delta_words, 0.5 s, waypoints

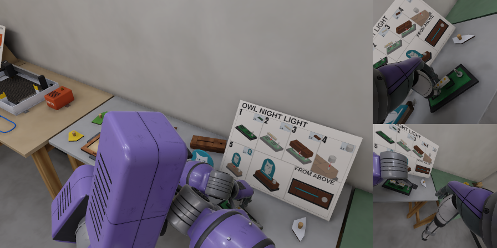R 86 648 372, 0 100 0, 94 0 35, 96, tips 15 -12 123, 21 106 124, 4 106 125, -13 107 122. L 154 843 612, -8 99 13, -83 0 -56, 9, tips 16 -33 124, 24 -58 125, 7 -57 126, -10 -42 56. Base. Camera 892, -2 62 78, 100 2 0

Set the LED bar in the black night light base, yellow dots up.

R right 0 L down 8 near 2 tipaway 1 cw 2 tipleft 1 close 9t501486496i499506498m499509496r500500500 B500500500
